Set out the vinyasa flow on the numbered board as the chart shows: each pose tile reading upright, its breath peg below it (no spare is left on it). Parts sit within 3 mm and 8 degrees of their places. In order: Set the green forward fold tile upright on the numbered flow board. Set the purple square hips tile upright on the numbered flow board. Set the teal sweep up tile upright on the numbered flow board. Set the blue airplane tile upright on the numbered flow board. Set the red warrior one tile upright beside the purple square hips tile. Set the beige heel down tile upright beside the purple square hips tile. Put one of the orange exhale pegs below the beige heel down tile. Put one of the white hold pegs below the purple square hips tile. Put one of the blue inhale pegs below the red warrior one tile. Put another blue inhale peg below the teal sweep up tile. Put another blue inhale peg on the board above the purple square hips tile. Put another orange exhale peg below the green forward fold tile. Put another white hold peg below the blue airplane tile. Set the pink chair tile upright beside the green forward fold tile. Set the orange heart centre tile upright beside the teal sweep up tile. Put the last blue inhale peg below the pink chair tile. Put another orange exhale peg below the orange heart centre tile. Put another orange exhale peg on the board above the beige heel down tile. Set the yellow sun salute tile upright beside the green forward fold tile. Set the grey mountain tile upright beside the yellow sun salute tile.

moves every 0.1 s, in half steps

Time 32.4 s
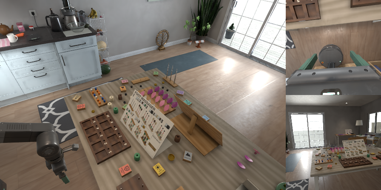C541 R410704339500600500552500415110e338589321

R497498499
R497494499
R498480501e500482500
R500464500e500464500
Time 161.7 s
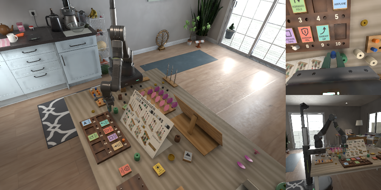C541 R443733470500600501446499584017e463599520

R552520393
R544534416
R530544440
R516544470
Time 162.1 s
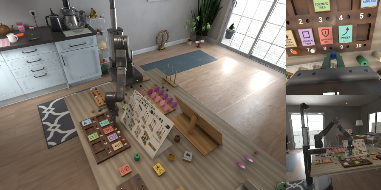C541 R452740450500600501446499584017e468611509

R503536492
R499524503
R500512504
hold
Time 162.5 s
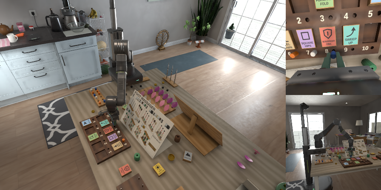C541 R453746449500600500446500584017e469616506

hold
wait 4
R500498504
hold
hold
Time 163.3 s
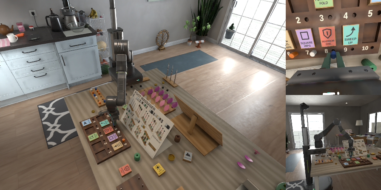C541 R453746450500600500446500584017e469616506

hold
R501500502500502500500
R500504500
R500508500
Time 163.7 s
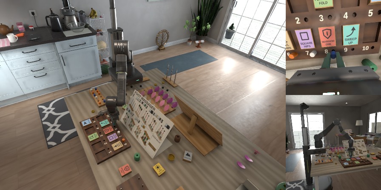C541 R453747449500600500447500585017e469616506

R501510502
R501510502
R501510502
R501510502
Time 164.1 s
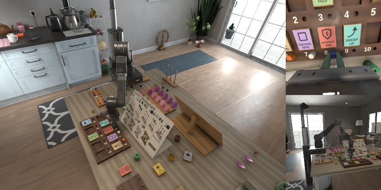C541 R453750449500600500447500585017e469618504

R501510502
R501508502
R499512503
R499510503
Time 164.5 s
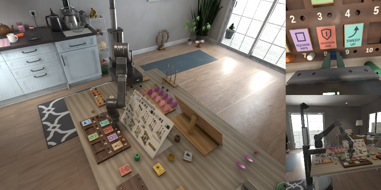C541 R453752449500600500447500585017e469620503

R501510502
R501508502
R501498502
hold
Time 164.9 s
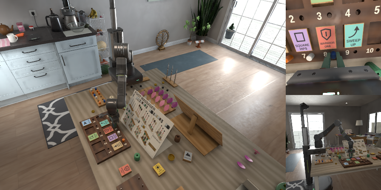C541 R453753449500600500447500585017e469620503

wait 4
R501498502500500500510
R501498502500500500508
hold
hold
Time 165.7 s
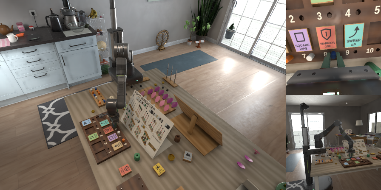C541 R453753449500600500447500585027e468620503

hold
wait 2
R501488502
R501474502
R494456513
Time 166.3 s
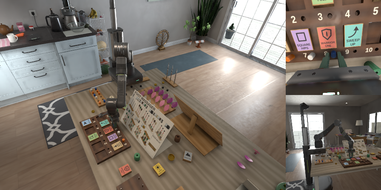C541 R453750449500600500447500585025e469618504

R483446528500500500506
R468446554
R450458580
R437470601
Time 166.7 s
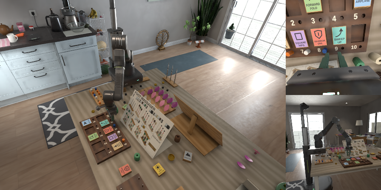C541 R446740460500600500447500585031e464607512

R431482608
R432490609500498500500
R434494609
R432496609
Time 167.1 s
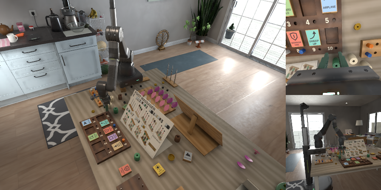C541 R431738482500600500446501584031e455598522

R431498608
R431498608
R432498609501498502500
R432498609
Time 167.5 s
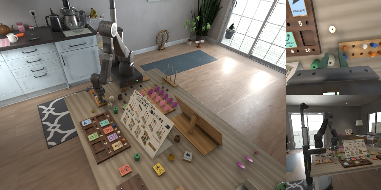C541 R416737505500600500446501584031e443594531

R431500608
R431504608
R433508607500498500500
R439514596
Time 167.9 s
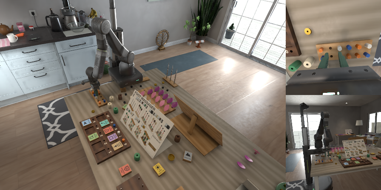C541 R402738528500600499445501583031e429592540

R450522580
R468530554
R484534526
R496528506
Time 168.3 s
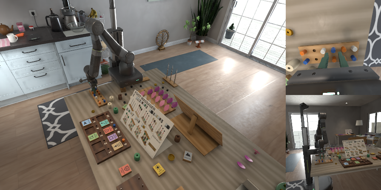C541 R394744540500600499445501583031e418596543

R502518499
R502508499
hold
hold
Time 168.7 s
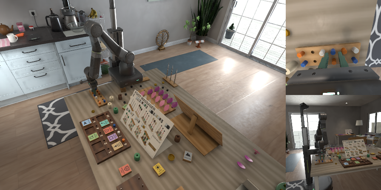C541 R394747540500600499444501583031e417599541

hold
hold
hold
R504500499
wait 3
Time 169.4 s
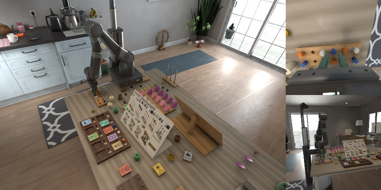C541 R394747540500600499444500583031e417599541

R500516500
R500530500
R500530500
R503520501
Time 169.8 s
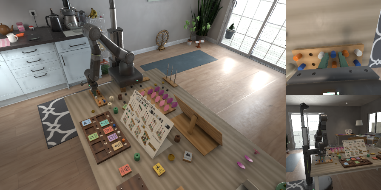C541 R394752540500600500444500583031e414603538

R503510501
hold
hold
R502498499500500500468
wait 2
R501500502
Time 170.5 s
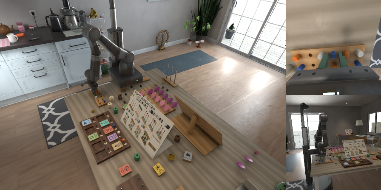C541 R394753540500600500444500583031e413604537

hold
hold
hold
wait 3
R502484499
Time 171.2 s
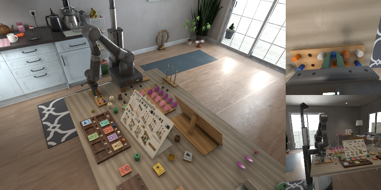C541 R394753540500600500444501583017e413604537

R502468499
R506450493
R514436481
R533432454
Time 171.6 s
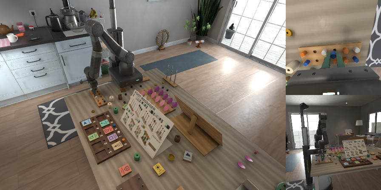C541 R395743538500600499444501583017e420596542

R553438427
R563454405
R568472397500502500500
R569486392
